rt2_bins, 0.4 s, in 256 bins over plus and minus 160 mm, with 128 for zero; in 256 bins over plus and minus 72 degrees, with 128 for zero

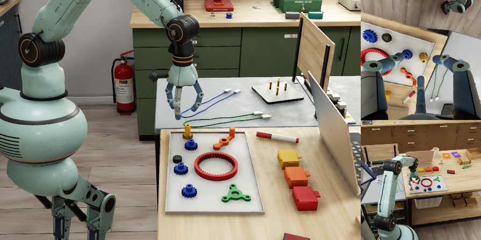R -41 -551 998, -1 0 -100, 98 20 -1, 64, tips 0 -47 147, 32 18 147, -32 18 147. Base. Camera -1126 -1081 1621, 79 39 -48, 44 -90 0

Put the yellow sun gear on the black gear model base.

0 141 118 119 128 128 128 189 128 140 128 124 125 128 132 125 128 128 128 128
